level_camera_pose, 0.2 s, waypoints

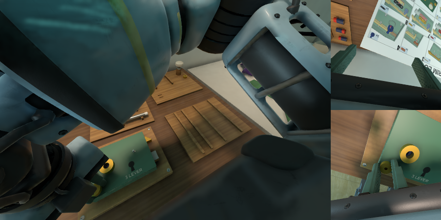R -149 281 33, -1 100 0, 48 0 88, 22. L -376 22 -2, -19 91 37, -89 0 -45, 110. Base. Head -27 48. Camera 339, 0 74 67, 100 0 0
R463570258499600500548500588022 L406505249481591537411500455110 B500500500 E500500

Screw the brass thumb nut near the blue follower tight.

R463571258500600501585500552000
